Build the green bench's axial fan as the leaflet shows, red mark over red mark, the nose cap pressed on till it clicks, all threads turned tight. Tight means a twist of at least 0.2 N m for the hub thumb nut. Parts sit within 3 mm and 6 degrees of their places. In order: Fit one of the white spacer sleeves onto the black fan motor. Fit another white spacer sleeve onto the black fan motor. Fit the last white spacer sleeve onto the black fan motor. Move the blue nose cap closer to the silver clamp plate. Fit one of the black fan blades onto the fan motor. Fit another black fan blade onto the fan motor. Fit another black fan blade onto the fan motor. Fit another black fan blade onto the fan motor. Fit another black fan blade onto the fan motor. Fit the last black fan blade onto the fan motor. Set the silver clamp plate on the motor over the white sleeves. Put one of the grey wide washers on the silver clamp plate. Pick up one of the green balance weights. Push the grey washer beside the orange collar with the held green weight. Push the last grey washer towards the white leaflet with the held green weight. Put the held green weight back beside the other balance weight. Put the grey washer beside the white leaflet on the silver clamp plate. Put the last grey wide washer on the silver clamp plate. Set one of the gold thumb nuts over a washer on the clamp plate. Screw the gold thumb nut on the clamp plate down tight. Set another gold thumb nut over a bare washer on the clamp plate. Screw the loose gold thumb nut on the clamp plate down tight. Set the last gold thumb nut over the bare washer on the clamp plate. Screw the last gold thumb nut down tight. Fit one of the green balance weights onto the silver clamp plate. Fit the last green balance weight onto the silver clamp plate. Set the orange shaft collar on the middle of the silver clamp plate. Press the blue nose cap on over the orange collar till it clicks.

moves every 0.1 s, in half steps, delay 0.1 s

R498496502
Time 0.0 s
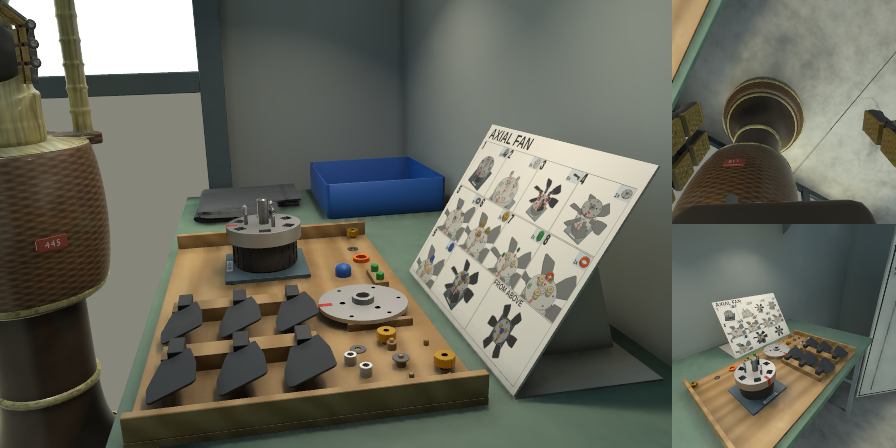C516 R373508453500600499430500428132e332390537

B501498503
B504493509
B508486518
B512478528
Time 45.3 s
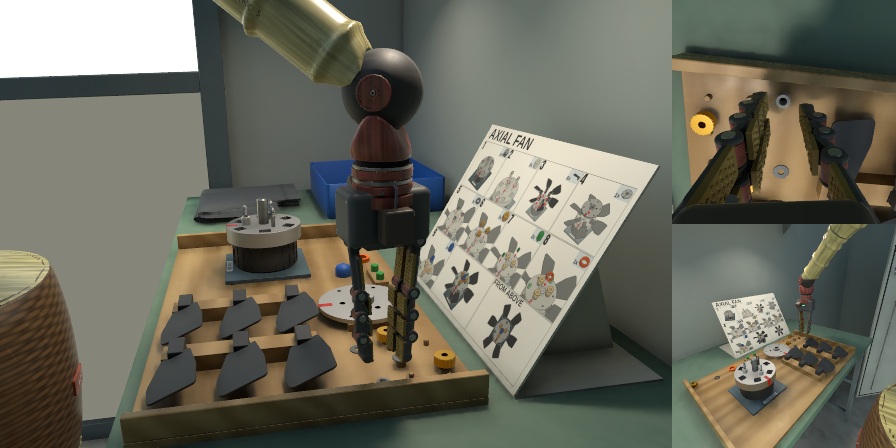C516 R510581396500600500405500467028e424455422

hold
hold
hold
hold
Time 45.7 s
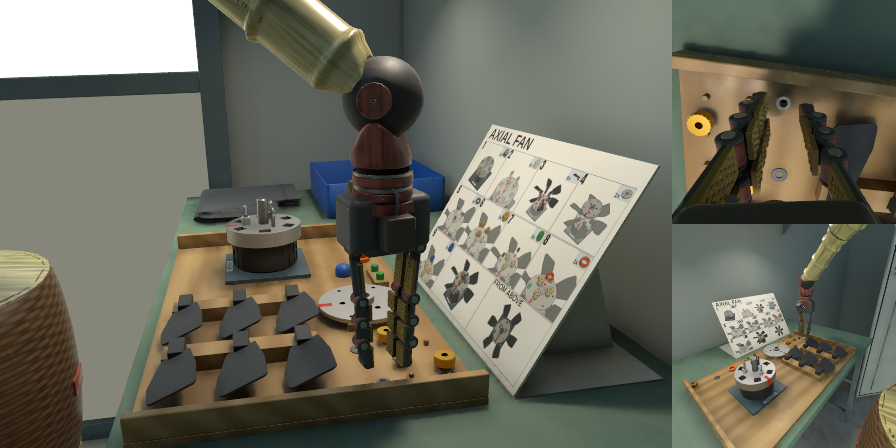C516 R510581397500600500406500466028e424456422

R498508500500488500495
R498518500500478500500
R498528500500484500500
R498530502
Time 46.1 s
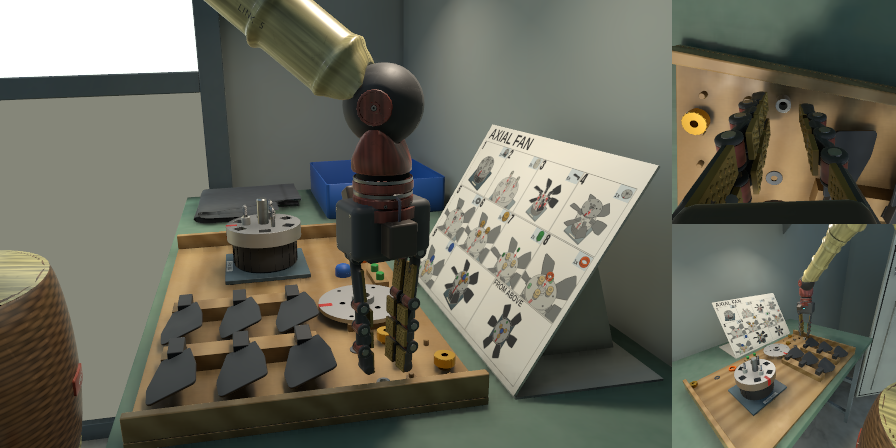C516 R510585396500600500410500457028e426458422

R498524502
R498516502
hold
hold
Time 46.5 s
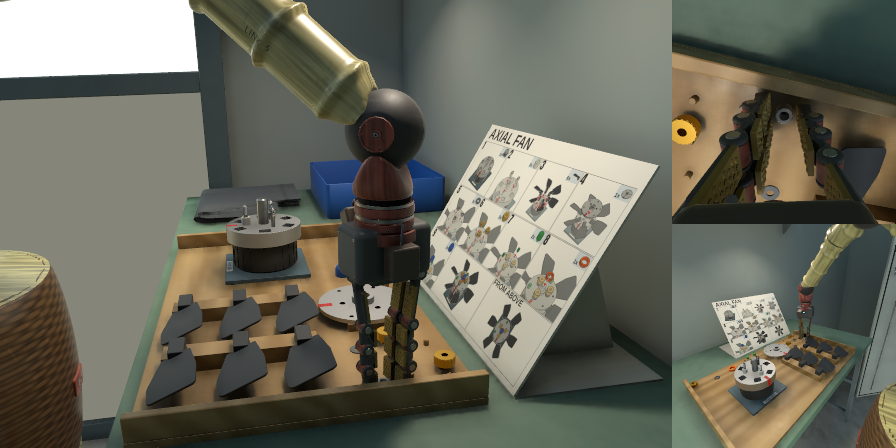C516 R510590396500600500410500457023e427460421

hold
R496496500500500500488
hold
hold
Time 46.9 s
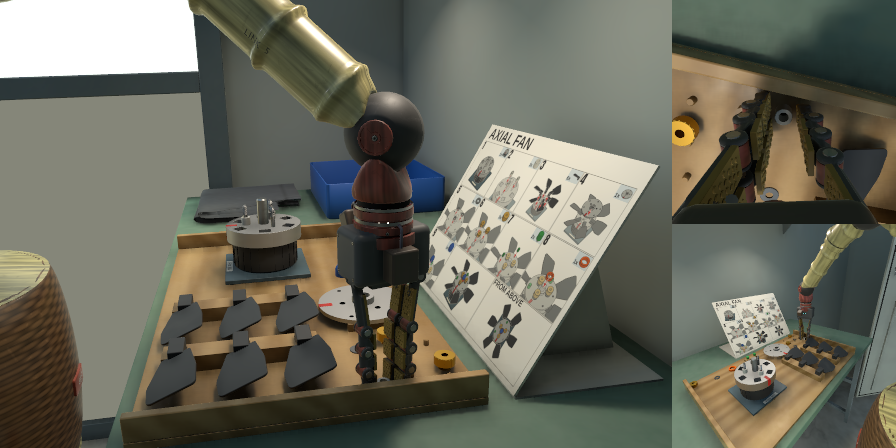C516 R510590396500600500410500457022e427460421

hold
hold
R498496502
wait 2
R498476502
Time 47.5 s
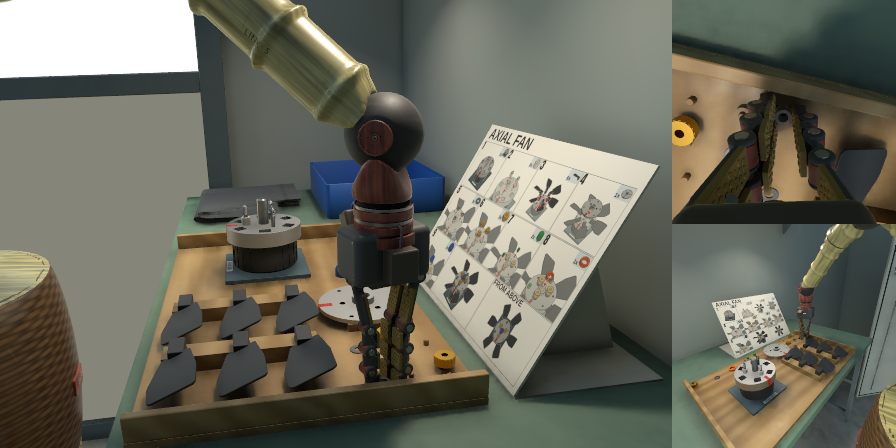C516 R510590396500600500410500457014e427460421

R496454504
R491434519
R483430537
R471442566
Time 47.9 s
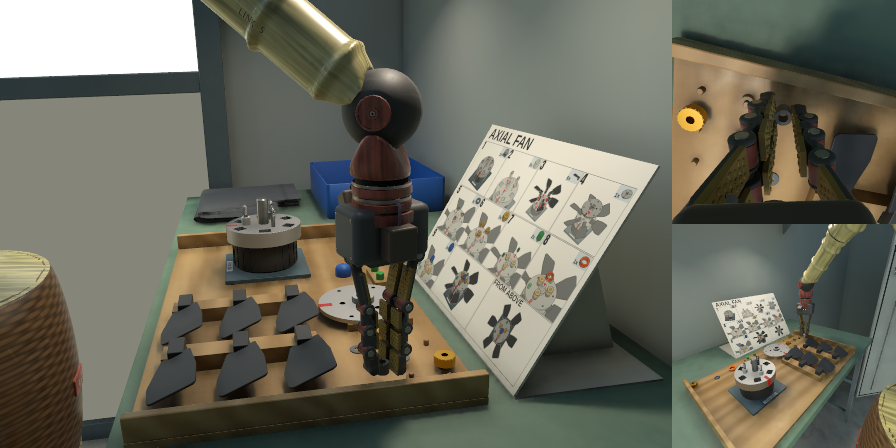C516 R509583398500600500410500457014e424456423

R462462589
R457472599
R459472597
R457474597
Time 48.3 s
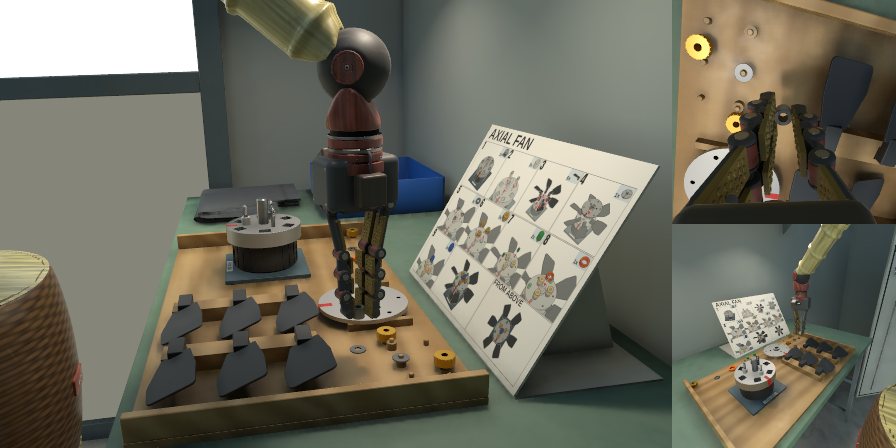C516 R501573418500600499410500457014e413444435

R457474597
R459472597
R459472599
R459472599
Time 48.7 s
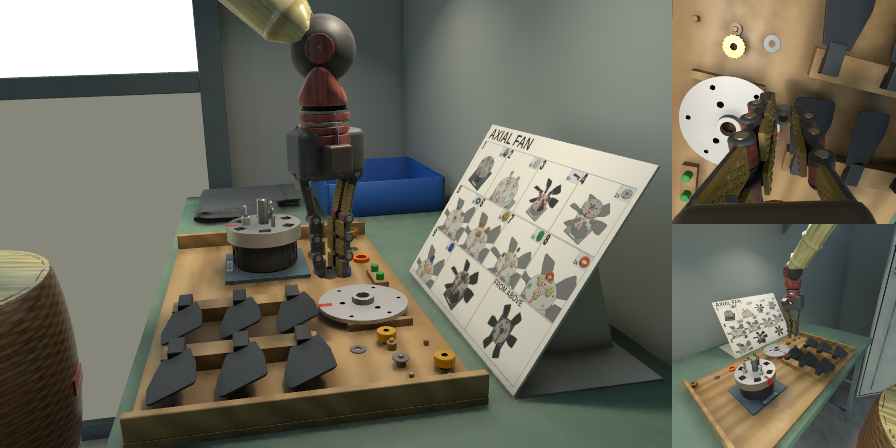C516 R493567439500600499410500457014e404438444

R457472597
R457472597
R459474597
R459474595
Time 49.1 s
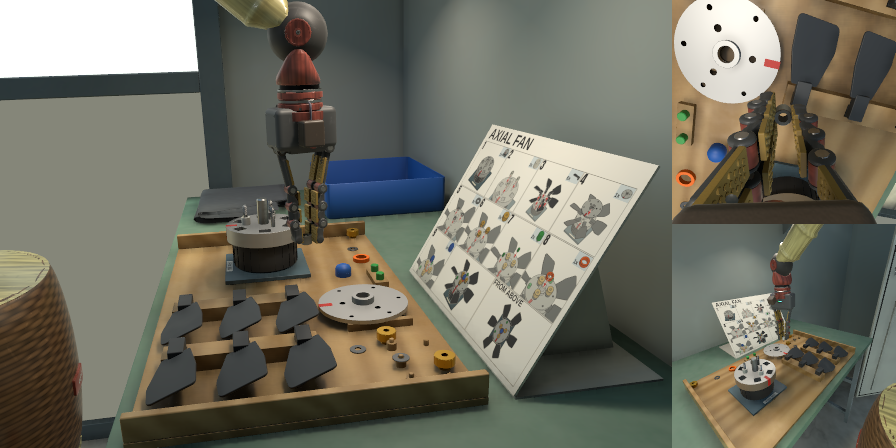C516 R485562458500600499410500457014e397435450

R459474595
R459474597500500500500
R461472597
R462474593
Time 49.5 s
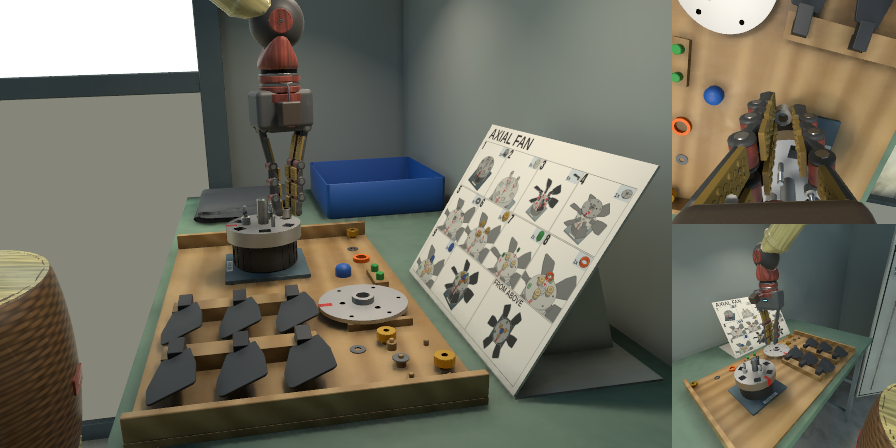C516 R476557479500600499410500457014e390432456

R466482583
R476500556
R488516527
R496516506
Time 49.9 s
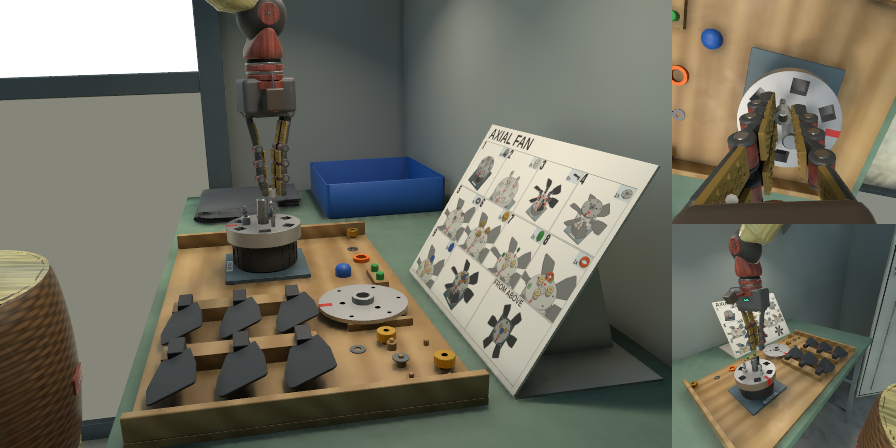C516 R469555498500600499410500457014e387431462

hold
R498498498
hold
hold
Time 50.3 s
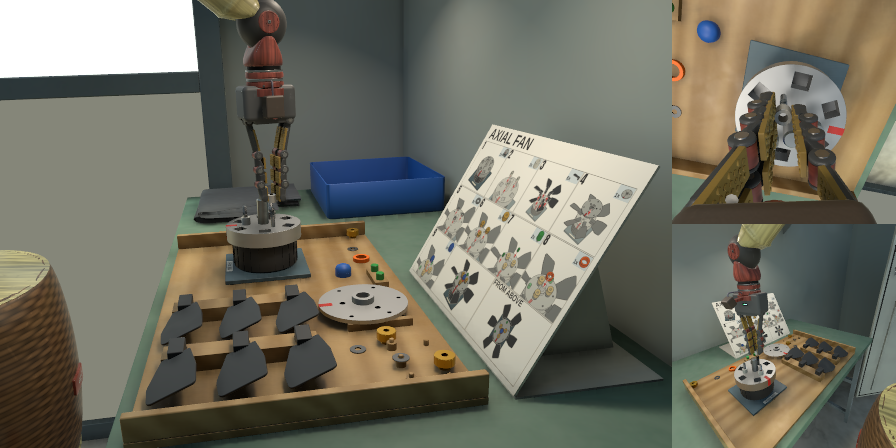C516 R469557498500600500410500457014e387431462

hold
R500496496
R500496494
hold
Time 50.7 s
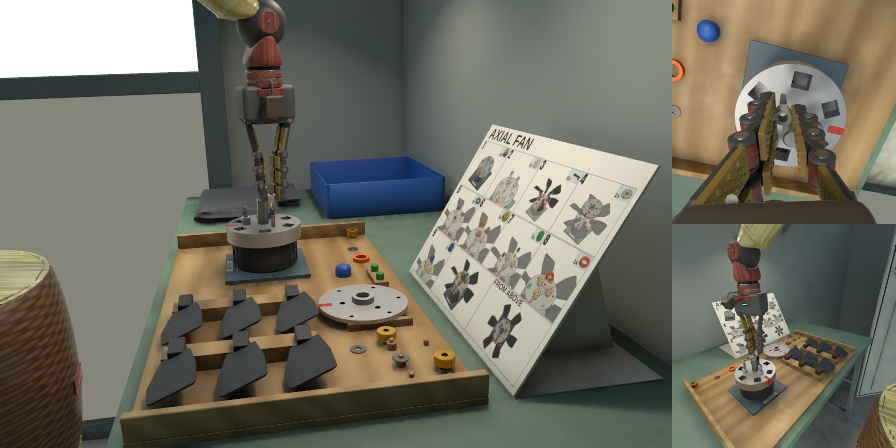C516 R469557498500600499410500457014e387431462

hold
hold
R498500496
R498504496
R498508496
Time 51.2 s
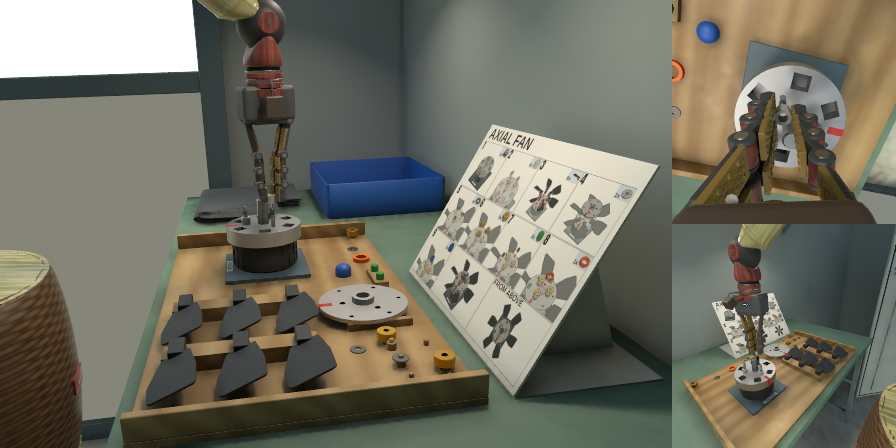C516 R469558498500600499410500457014e388432462

R500508498
R500508498
R498508498
R498510498
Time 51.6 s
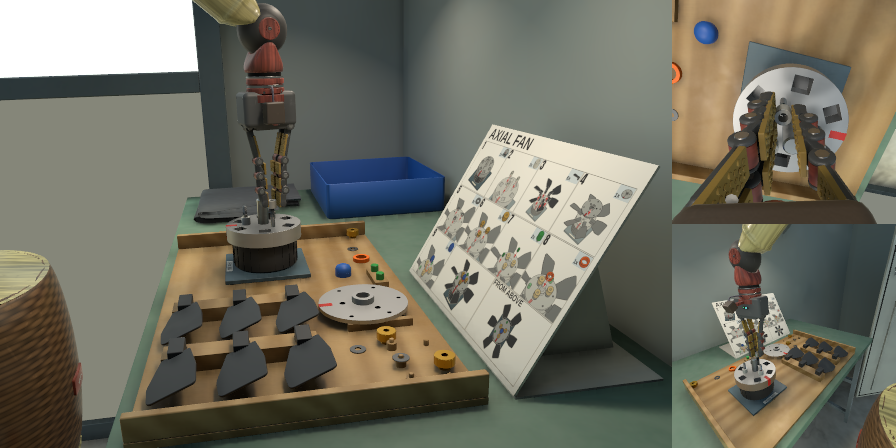C516 R469560498500600499410500457014e389432462

R498508498
R498508496
R498508496
R500508498
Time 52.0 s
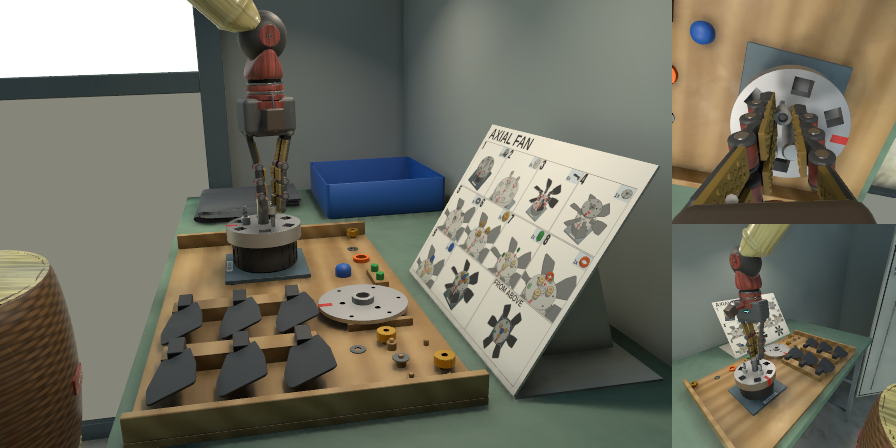C516 R469563498500600499410500457014e390433463

R500508498
R498508498
R498508498
R498506498
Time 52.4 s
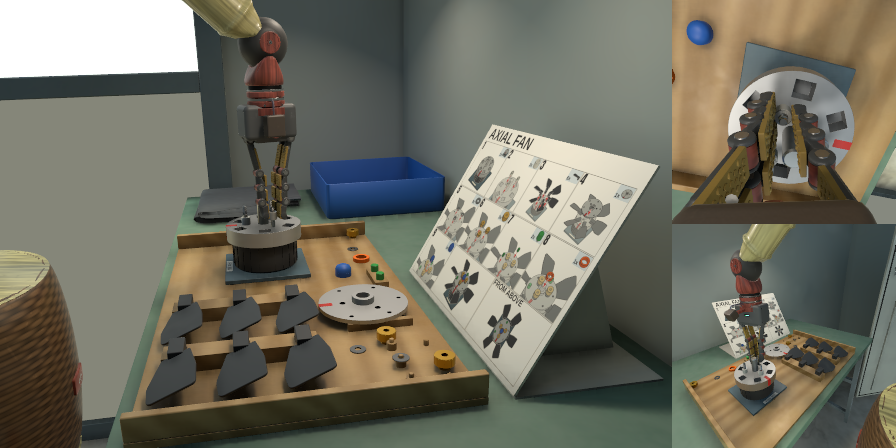C516 R469565498500600499410500457014e391434464

R498508498
R498508496
R500508496
R500508498
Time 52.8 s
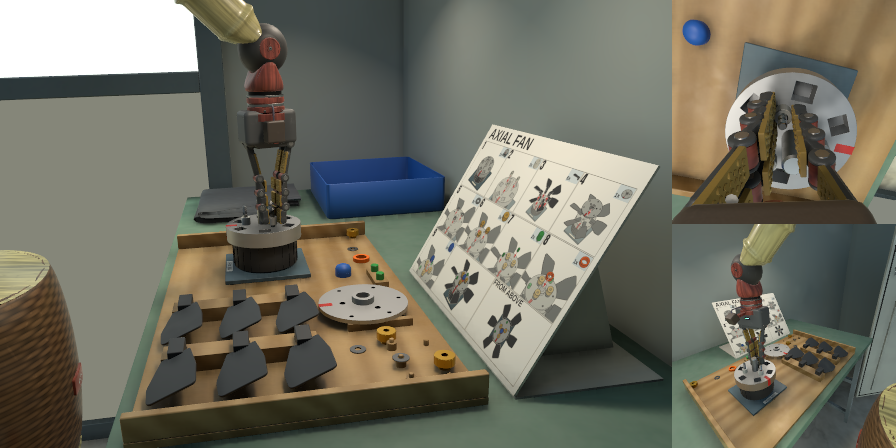C516 R469567498500600499410500457014e392434464

R498508498
R498496498
hold
hold
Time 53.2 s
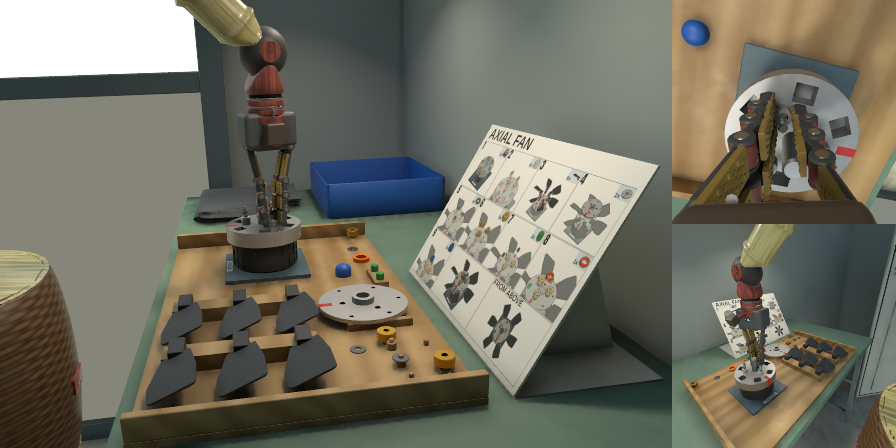C516 R469568498500600499410500457014e392435464

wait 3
R498498498500500500510
R498498498500500500509
hold
hold
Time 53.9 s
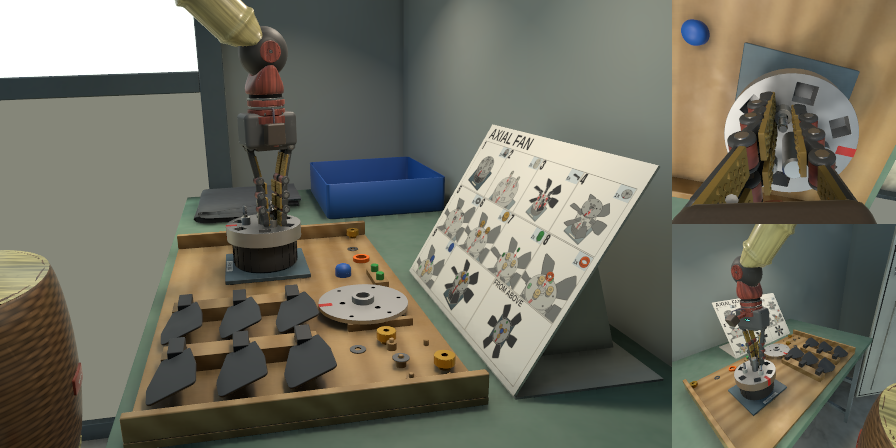C516 R469568498500600499410500457017e392435464

hold
hold
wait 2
R500480496
R500458496502500500516
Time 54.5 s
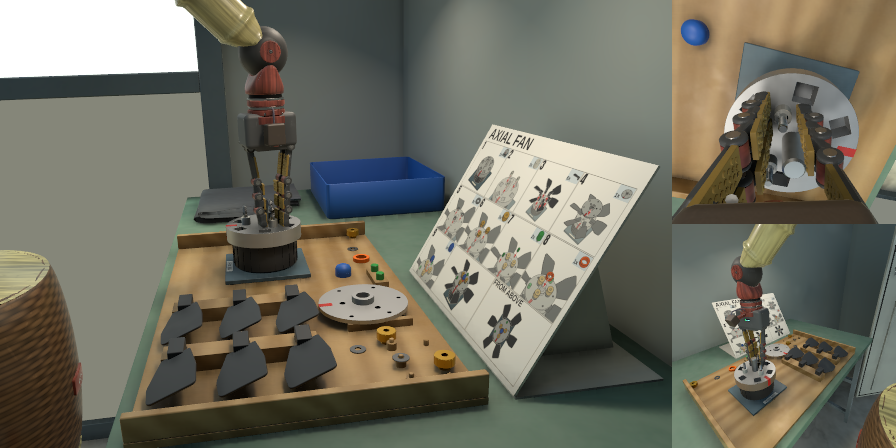C516 R469568498500600499410500457023e392435464

R498434498
R504426498
R535452491500504500500
R567494485500510500500
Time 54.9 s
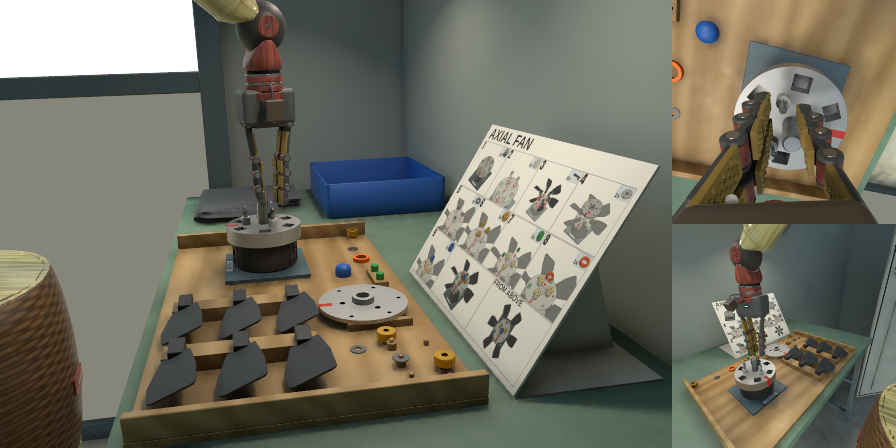C516 R470555498501600500410501457023e388431462

R583532482500512502500
R581550482500512500500
R573558483500514498500
R565560483500514498500
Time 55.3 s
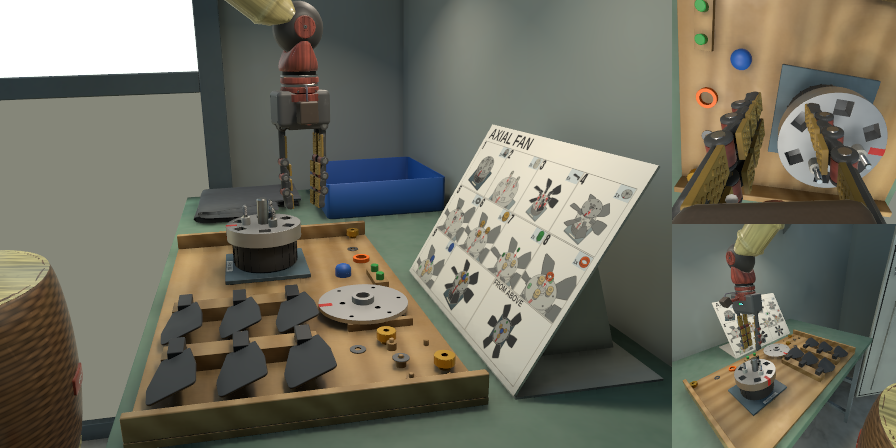C516 R485561495499600500407499464039e401437464

R559562486500512498500
R551560488500508498500
R530550492500504498500
R508538495
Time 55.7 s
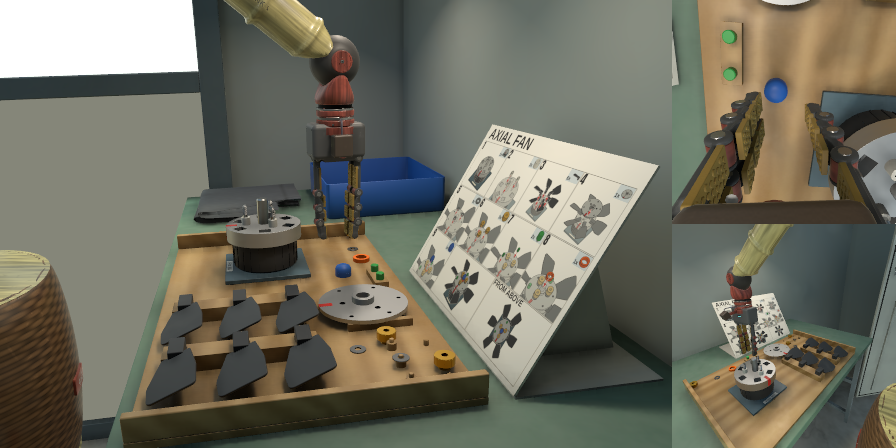C516 R499575492499600500404499472039e415448466

R498518496
hold
R500496498
hold
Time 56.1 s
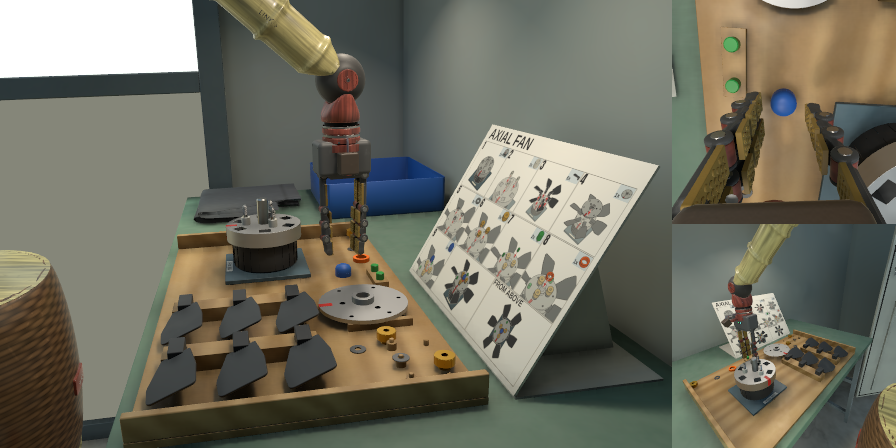C516 R500580491500600500404500472039e417450466

hold
hold
R498508500
R496522500
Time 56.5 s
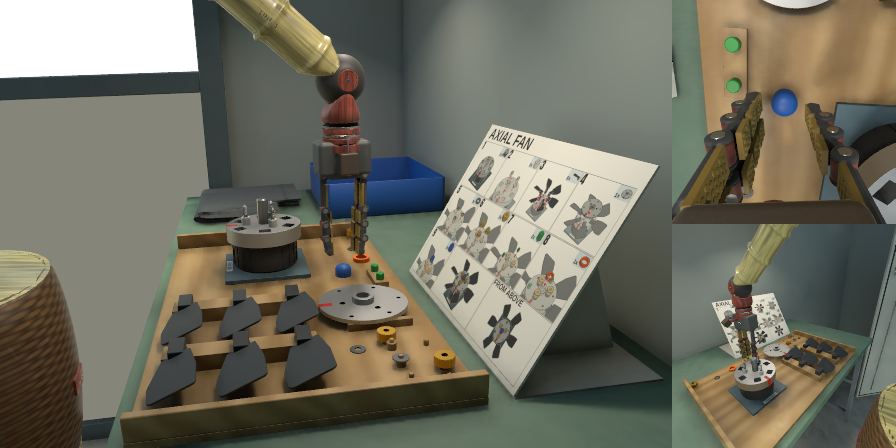C516 R500580491500600500404500472039e418451466

R496532498500502500500
R498534498
R498530498
R498520498
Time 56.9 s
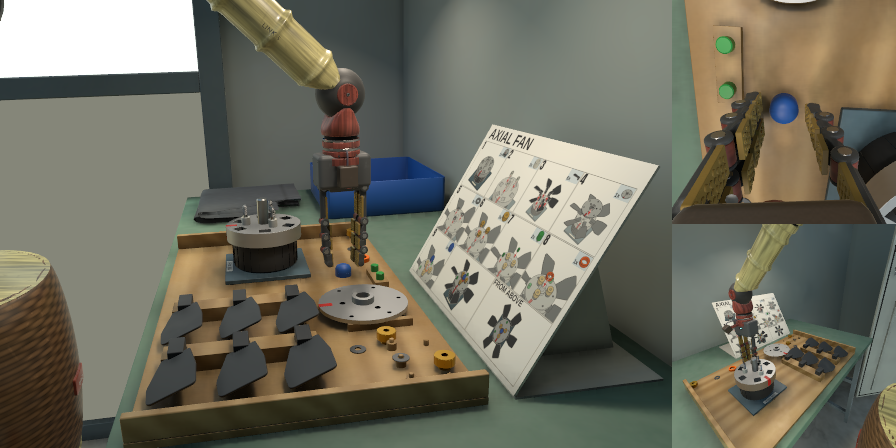C516 R500587492500600500404500473039e420453467

R498506498
hold
hold
R500498498500500500480
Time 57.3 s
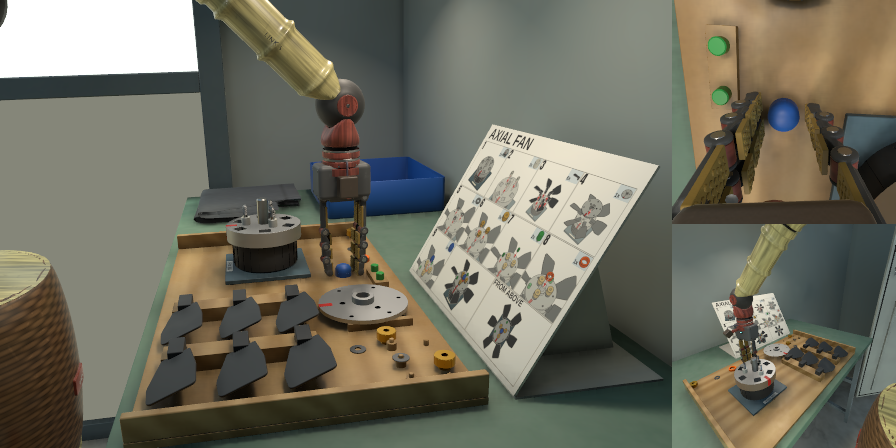C516 R500590492500600500404500473039e421455467

hold
hold
hold
hold
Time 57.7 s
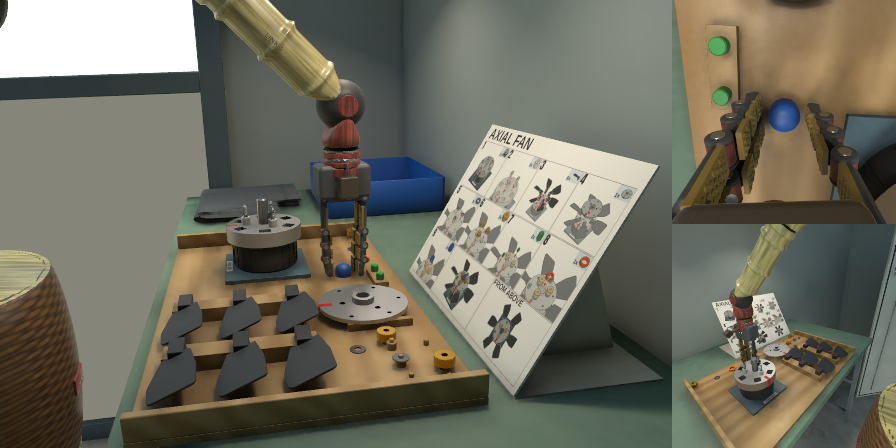C516 R500590492500600500404500473039e421455467

hold
hold
hold
hold
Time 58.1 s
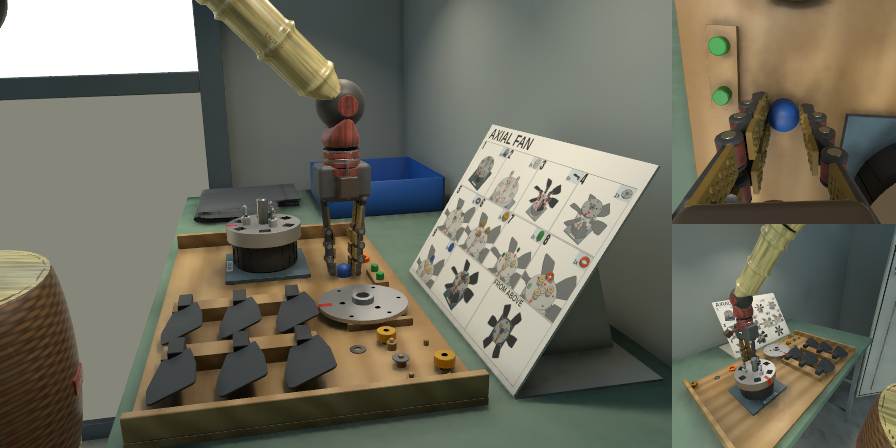C516 R500590492500600500404500473028e421455467

hold
hold
hold
R498480498
R499466492
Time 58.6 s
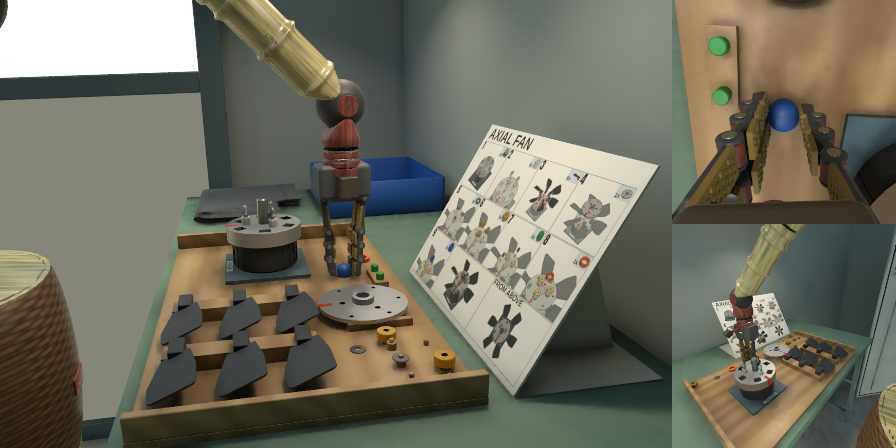C516 R500590492500600500404500473027e421455467

R500462470
R498472444
R499492428502500500500
R501508430
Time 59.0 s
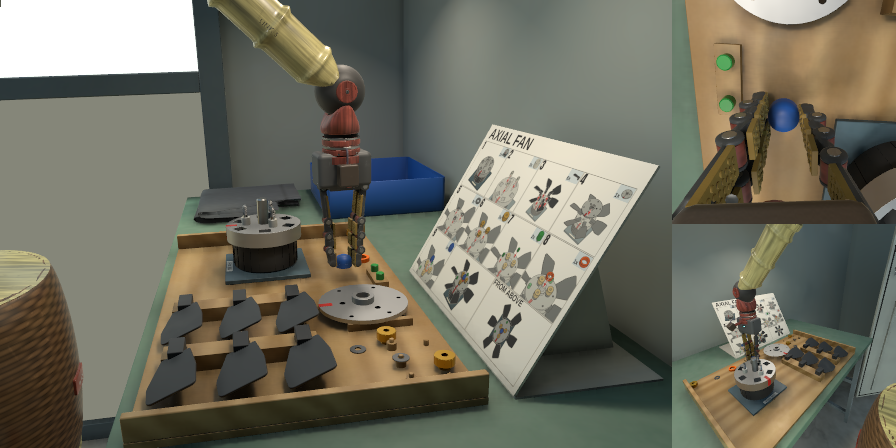C516 R500584486500600500404500473027e419451464

R499522454
R499526482
R498518496
hold
